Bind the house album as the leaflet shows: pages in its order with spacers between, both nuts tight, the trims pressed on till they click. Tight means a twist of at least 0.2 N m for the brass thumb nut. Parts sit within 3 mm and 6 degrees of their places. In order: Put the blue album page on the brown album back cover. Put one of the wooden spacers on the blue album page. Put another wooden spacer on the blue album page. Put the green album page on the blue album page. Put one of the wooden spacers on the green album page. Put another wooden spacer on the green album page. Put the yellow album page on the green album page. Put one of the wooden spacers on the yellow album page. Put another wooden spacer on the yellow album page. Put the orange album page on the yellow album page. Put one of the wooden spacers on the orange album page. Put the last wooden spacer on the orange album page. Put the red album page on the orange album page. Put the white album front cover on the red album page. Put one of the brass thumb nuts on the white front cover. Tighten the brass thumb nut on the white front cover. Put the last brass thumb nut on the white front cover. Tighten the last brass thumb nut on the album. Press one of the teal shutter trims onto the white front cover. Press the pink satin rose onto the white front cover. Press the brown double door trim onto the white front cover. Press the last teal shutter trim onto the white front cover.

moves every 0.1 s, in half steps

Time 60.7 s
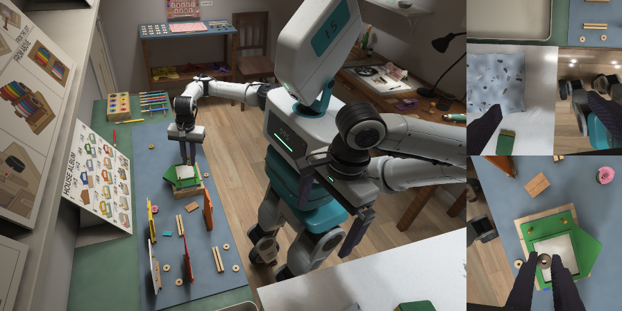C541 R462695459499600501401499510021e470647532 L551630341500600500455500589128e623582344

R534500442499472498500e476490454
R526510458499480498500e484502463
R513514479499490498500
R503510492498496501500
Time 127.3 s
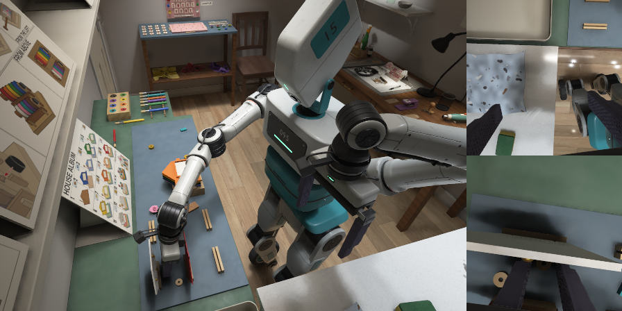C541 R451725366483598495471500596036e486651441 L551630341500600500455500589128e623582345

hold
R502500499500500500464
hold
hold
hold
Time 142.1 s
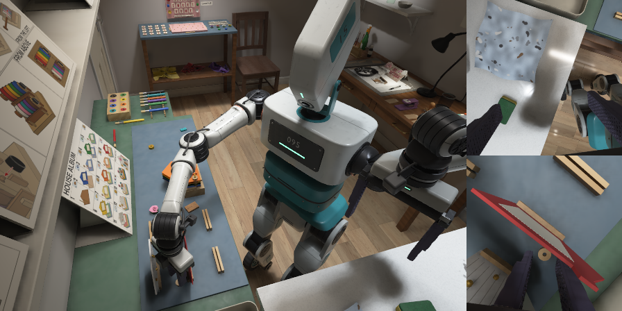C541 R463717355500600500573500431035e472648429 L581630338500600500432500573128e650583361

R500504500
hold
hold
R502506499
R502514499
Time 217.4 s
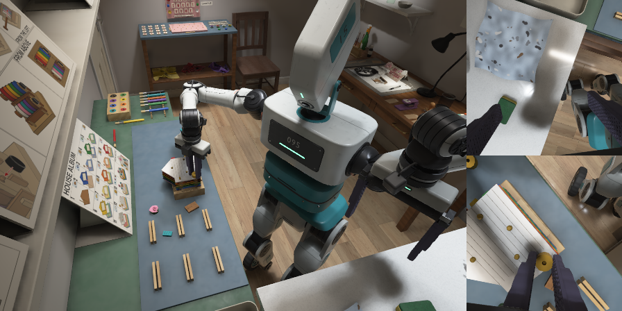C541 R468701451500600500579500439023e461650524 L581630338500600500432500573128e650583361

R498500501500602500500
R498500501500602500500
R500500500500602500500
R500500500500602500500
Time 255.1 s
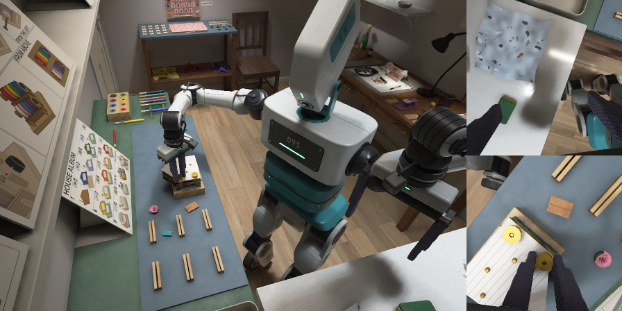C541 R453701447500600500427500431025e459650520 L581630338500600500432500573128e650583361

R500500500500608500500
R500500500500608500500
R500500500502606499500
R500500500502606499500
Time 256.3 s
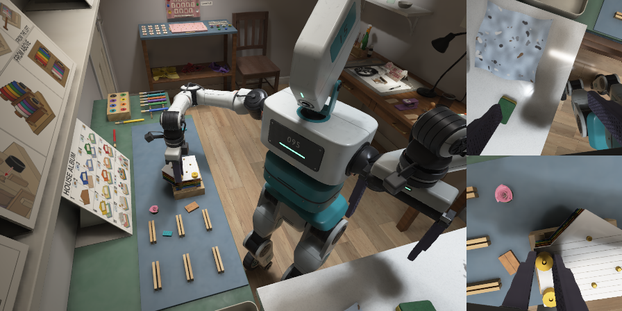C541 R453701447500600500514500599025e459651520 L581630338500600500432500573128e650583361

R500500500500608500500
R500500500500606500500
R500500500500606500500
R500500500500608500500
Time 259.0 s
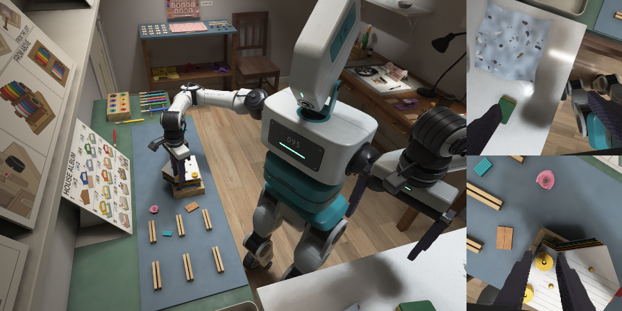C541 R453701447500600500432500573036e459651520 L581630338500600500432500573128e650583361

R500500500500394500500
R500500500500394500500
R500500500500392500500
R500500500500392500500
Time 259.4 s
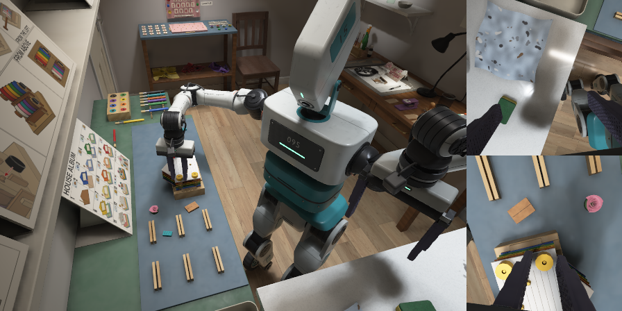C541 R453701447500600500400500500036e459651520 L581630338500600500432500573128e650583361

R500500500500394500500
R500500500500394500500
R500500500500394500500
R500500500502394499500
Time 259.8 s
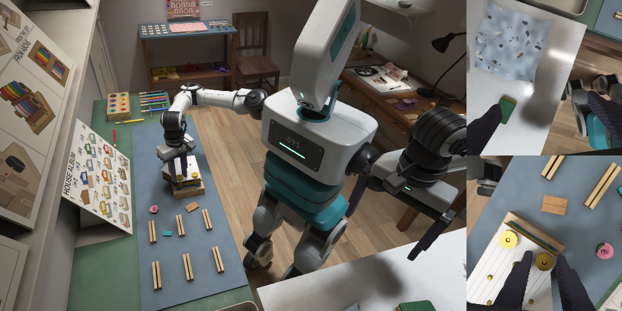C541 R453701447500600500432500427036e459651520 L581630338500600500432500573128e650583361

R500500500502392499500
R500500500499392498500
R500500500499394498500e500490504
R500500500500394500500
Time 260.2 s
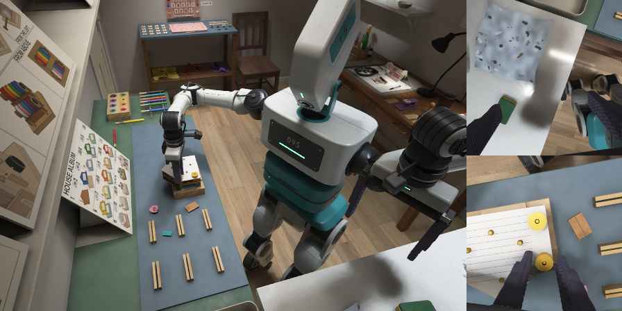C541 R453702447501600500508500400036e459650520 L581630338500600500432500573128e650583361

R498498501500394500500
R500500500500392500500
R500500500500392500500
R500500500500394500500
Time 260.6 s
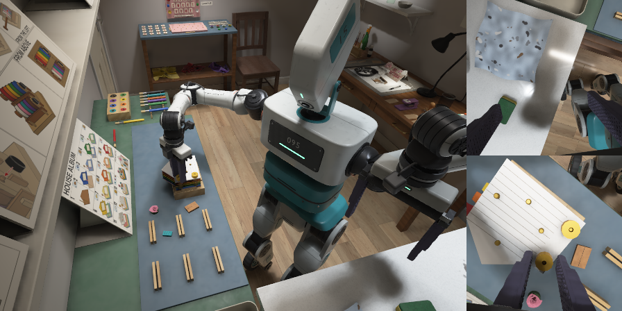C541 R453701447500600500578500438036e459650520 L581630338500600500432500573128e650583361

R500500500500418500500
R500500500500462500500
hold
hold
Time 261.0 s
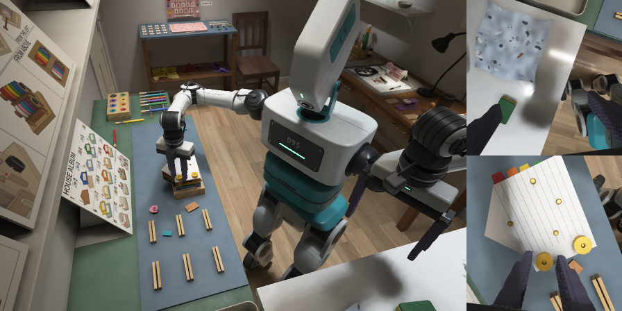C541 R453701447501600500596500471036e459650520 L581630338500600500432500573128e650583361

R500500500500500500464
hold
hold
hold
hold
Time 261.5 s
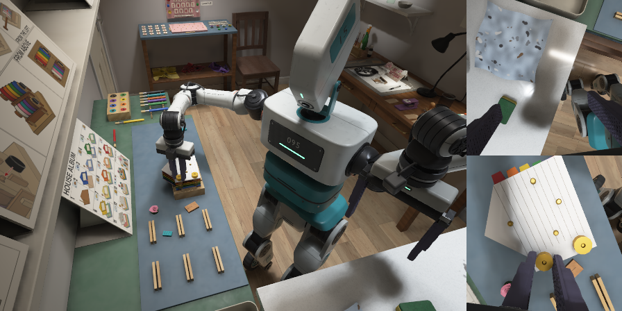C541 R453701447501600500596500471024e459650520 L581630338500600500432500573128e650583361

hold
R500500500500508500500
R500500500500542500500
R500500500501580502500
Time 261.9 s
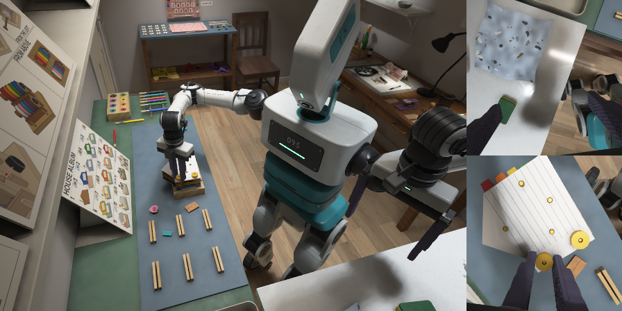C541 R453701447501600500587500450024e459650520 L581630338500600500432500573128e650583361

R500500500501596502500
R500500500500598500500
R500500500500598500500
R500500500500598500500
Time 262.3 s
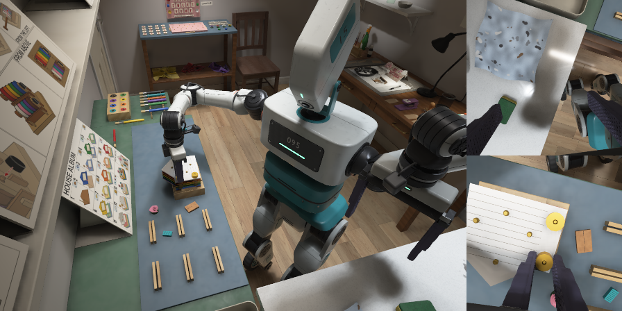C541 R453701447500600500529500404024e459650520 L581630338500600500432500573128e650583361

R500500500500598500500
R500500500500600500500
R500500500501600502500
R500500500501598502500
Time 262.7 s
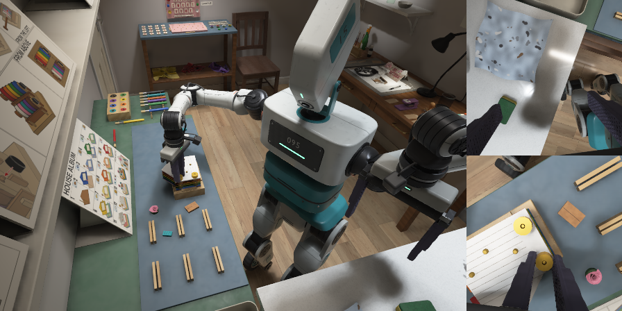C541 R453701447500600500455500411024e459651520 L581630338500600500432500573128e650583361

R500500500498598501500e502494504
R500500500498598501500
R500500500498598501500
R500500500500600500500
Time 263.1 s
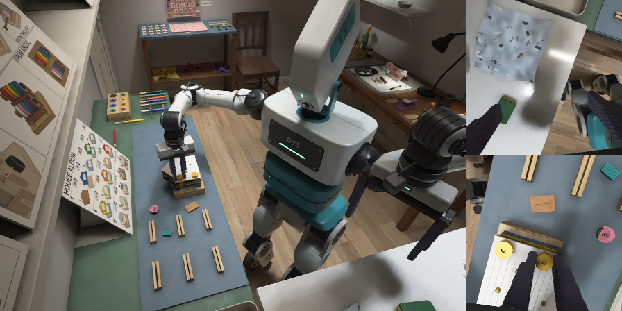C541 R453701447500600500406500466024e459651520 L581630338500600500432500573128e650583361

R500500500500600500500
R500500500499598503500
R500500500501598502500
R500500500500600500500
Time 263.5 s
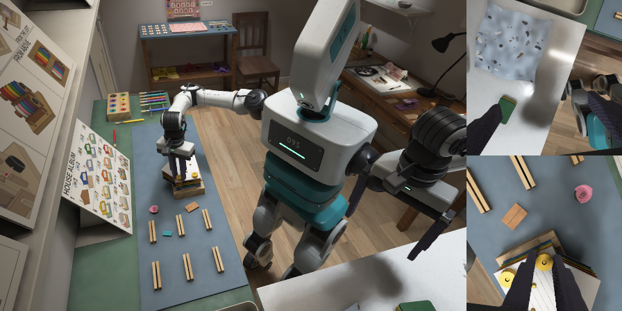C541 R453702447500600500408500540024e459651520 L581630338500600500432500573128e650583361

R500500500500600500500
R500500500501598502500
R500500500501598502500
R500500500500598500500e499496498
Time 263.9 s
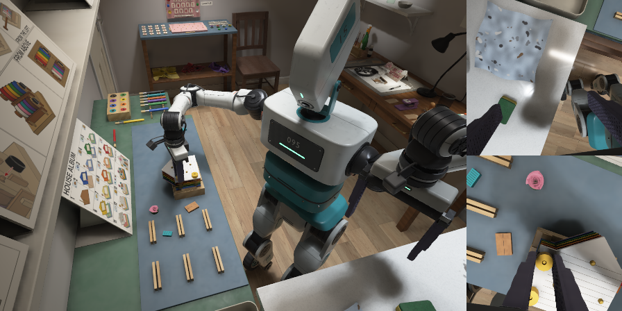C541 R453702447500600501461499592024e459652519 L581630338500600500432500573128e650583361

R500500500500600500500
R500500500501594502500
R500500500501558502500
R500500500500520500500
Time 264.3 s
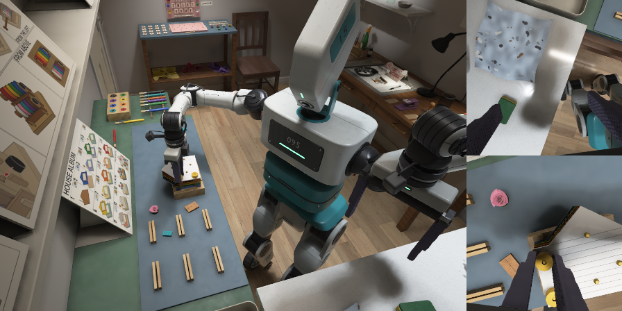C541 R453702447499600501513499599025e459651519 L581630338500600500432500573128e650583361

hold
hold
R499500498500532500500
R499500498500560500500
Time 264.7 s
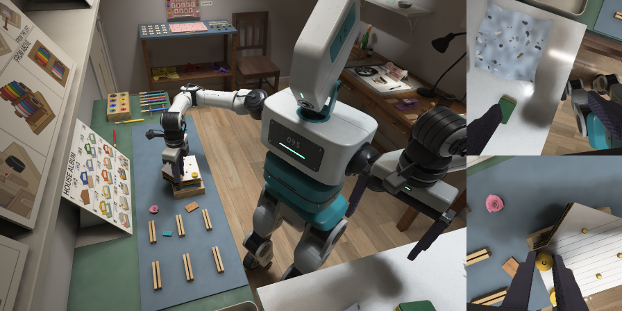C541 R453702447500600501529499596025e459651519 L581630338500600500432500573128e650583361

R500500500500568500500
R500500500500564500500
R500500500500540500500
hold
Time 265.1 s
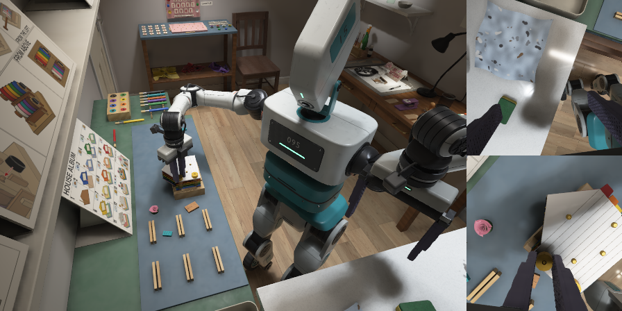C541 R453702447500600501561499580023e459652519 L581630338500600500432500573128e650583361

R499500498500504500500
hold
R499500498500504500510
hold
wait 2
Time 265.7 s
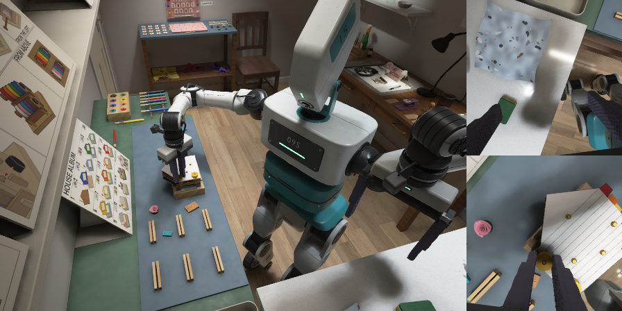C541 R453702447500600501561499579029e459652519 L581630338500600500432500573128e650583361

R500500500
R501500502500500500500
hold
R500492500
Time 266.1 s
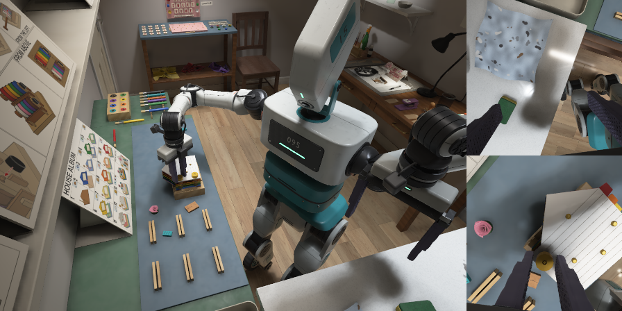C541 R453702447500600501562499579033e459652519 L581630338500600500432500573128e650583361

R498482496
R497470484500494500500
R497466467500488500500e480494459
R494476441500480500500e473486442
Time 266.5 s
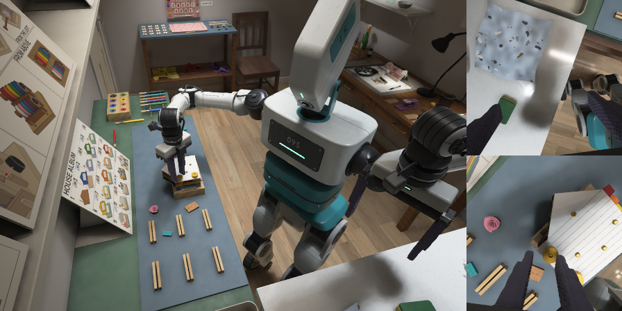C541 R452696443500600501558499581033e456651514 L581630338500600500432500573128e650583361

R491494423500472500500e472482429
R488516416500470500500e477492425
R489534418498470501500e484506428
R489546420498470501500e490518432
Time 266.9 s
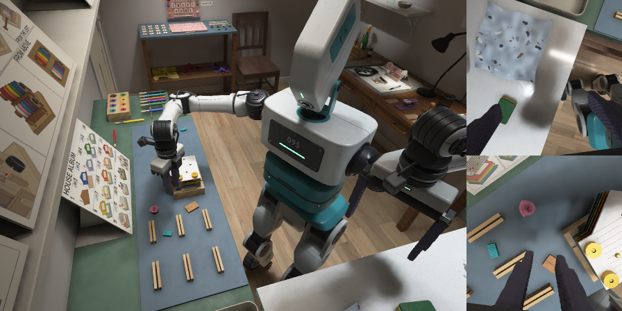C541 R450698425500600501539499592033e451650498 L581630338500600500432500573128e650583361

R490552421498472501500
R489554420498472501500
R488554422498472501500
R490552430498474501500
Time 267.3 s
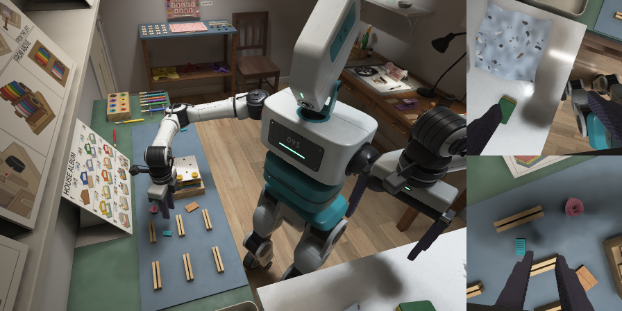C541 R448710408501600501518499598033e451654481 L581630338500600500432500573128e650583361

R493548442498478501500
R497536462499486503500
R498522481499494503500
R499510494
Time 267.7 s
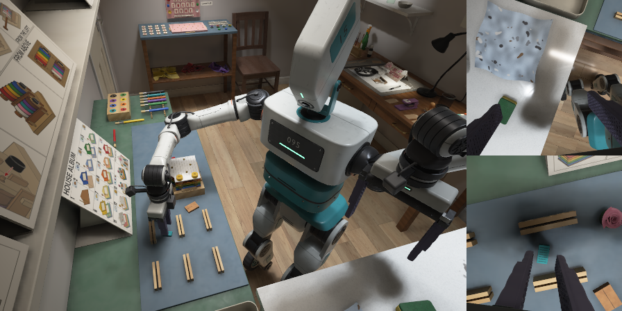C541 R447717399500600502507498600033e452657473 L581630338500600500432500573128e650583361

hold
R498502501498500501500
hold
hold
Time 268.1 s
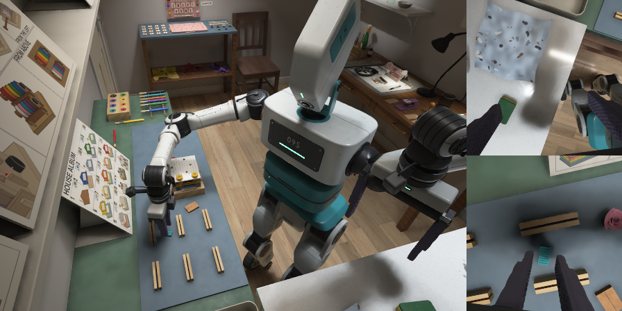C541 R446718399499600500506500600033e452657473 L581630338500600500432500573128e650583361

R500506500
R500512500499500498500
R500522500499498498500
R500530500
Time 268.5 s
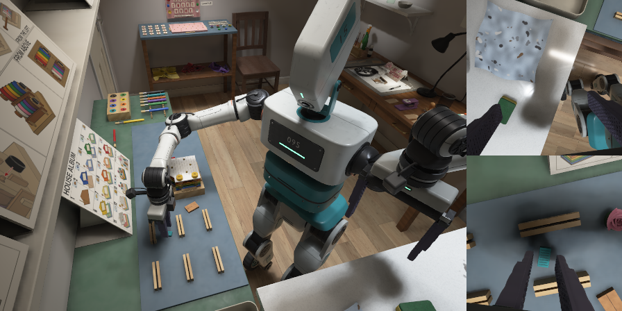C541 R446720399500600500506500600033e452659474 L581630338500600500432500573128e650583361

R502526499498498501500
R502516499
R500508500
hold
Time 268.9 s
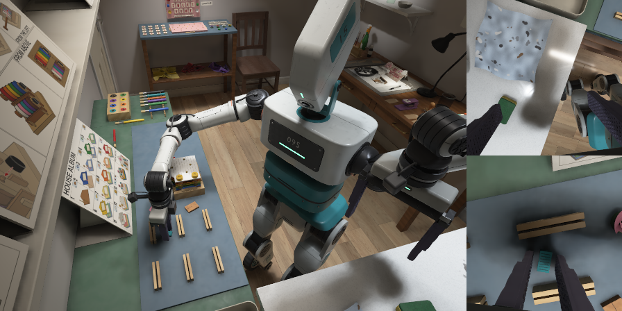C541 R447725399500600499505501600033e453660474 L581630338500600500432500573128e650583361

hold
hold
R500500500500500500467
hold
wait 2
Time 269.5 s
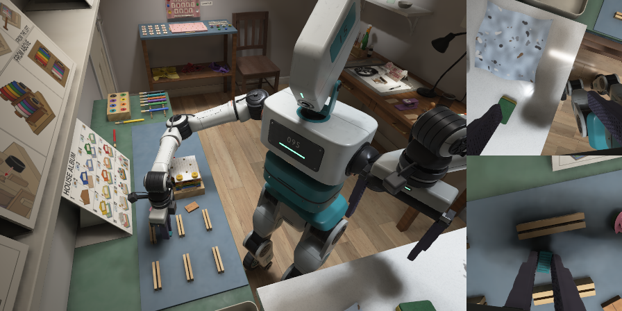C541 R447725399500600499505501600017e453660474 L581630338500600500432500573128e650583361

hold
hold
R501494502
R501484506
R503468518500498500500
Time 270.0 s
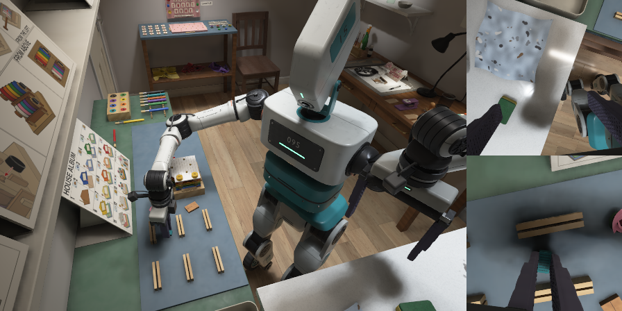C541 R447723399500600499505501600017e453660475 L581630338500600500432500573128e650583361

R507450536499494498500
R511440556501490497500
R516440572502488499500
R517442580502488499500
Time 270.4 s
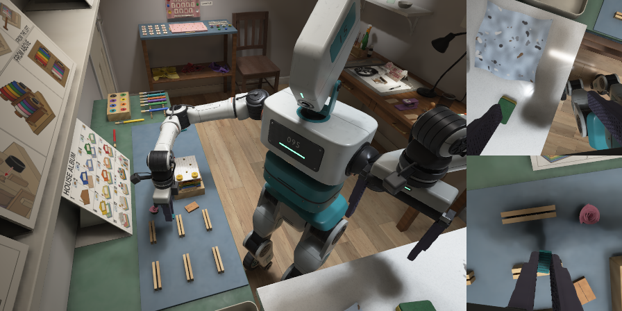C541 R449711411500600499498501600017e451655486 L581630338500600500432500573128e650583361

R517444584502486499500
R517444584502486499500
R517446586501486497500
R518452588501486497500
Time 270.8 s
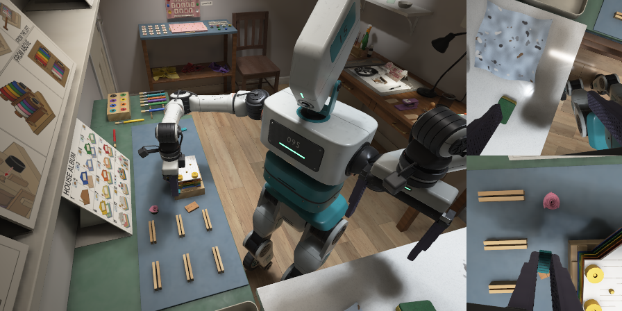C541 R453699430500600499488501599017e452649504 L581630338500600500432500573128e650583361

R519462590502486499500
R519478590504486498500
R519498590503486497500
R515512574501488497500
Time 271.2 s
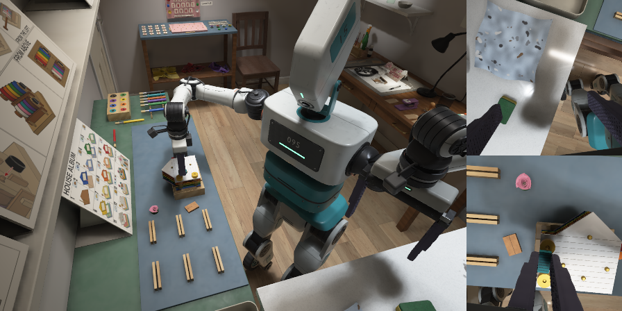C541 R457694449500600499477501597017e460643523 L581630338500600500432500573128e650583361

R511518550500492500500
R507518525500494500500
R502514510502498499500
R499508503
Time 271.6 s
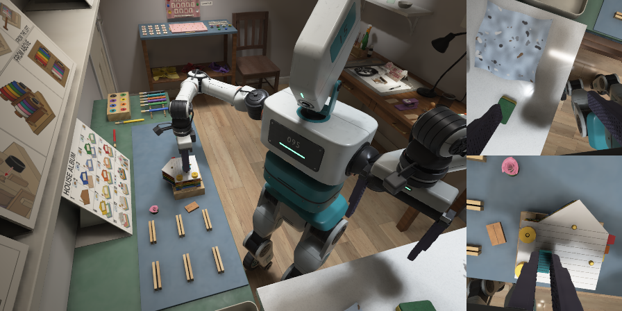C541 R458697457500600500473501596017e465641531 L581630338500600500432500573128e650583361

hold
hold
hold
R500504500
R501510497
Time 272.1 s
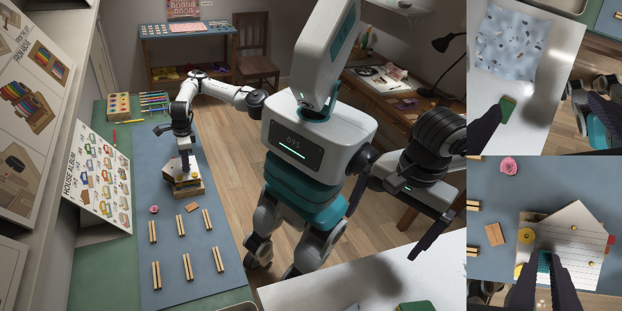C541 R458698457500600500473500596017e465641531 L581630338500600500432500573128e650583361

R501516497498500501500
R500520500
R500518500
R500516500
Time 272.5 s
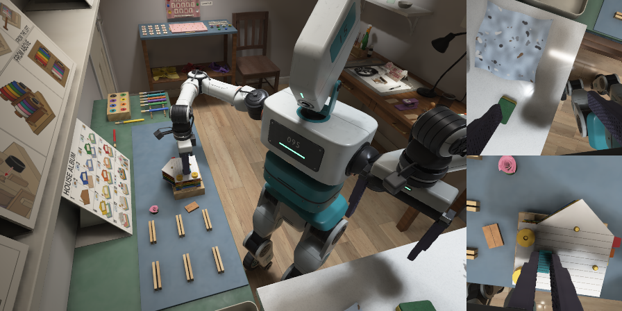C541 R458702456500600499473501596017e465642531 L581630338500600500432500573128e650583361

R500516500
R500522500
R500522500
R500524500
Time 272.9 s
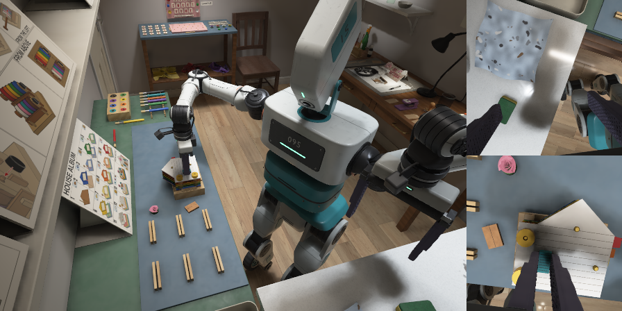C541 R458702456499600499473501596017e466642532 L582630338499600500432500573128e650583361

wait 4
R500520500
R500516500
R500512500
R500506500
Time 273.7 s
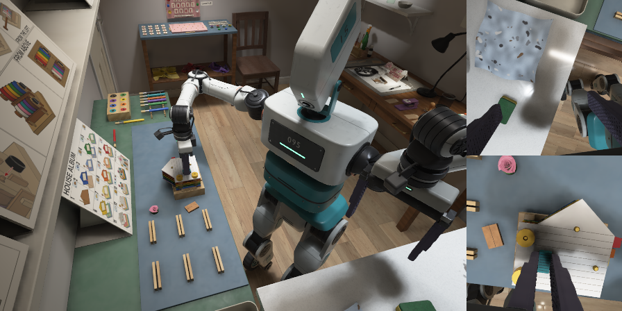C541 R458702456500600499473501596017e466642531 L582630338500600500432500573128e650583361

R500502500
R500498500
hold
R500496500
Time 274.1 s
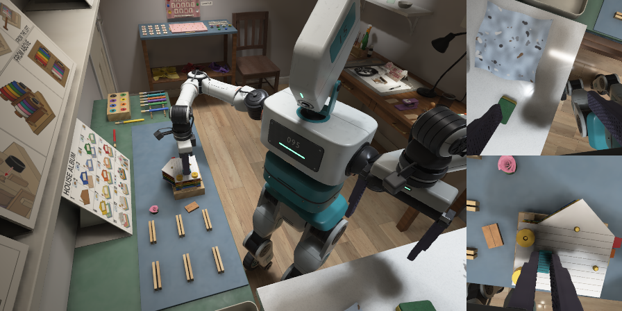C541 R458702456500600499473501596017e465642531 L581630338500600500432500573128e650583361

hold
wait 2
R500498500500500500529
hold
hold
